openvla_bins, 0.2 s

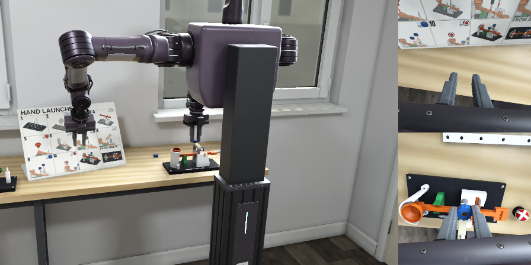R -18 31 1845, -5 95 30, 86 -11 50, 22. L -476 39 1597, -20 78 60, 91 -8 41, 23. Base. Camera 709, 5 -95 -30

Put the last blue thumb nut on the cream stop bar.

128 128 128 124 212 154 39 128 128 128 128 128 128 53 128 128 128
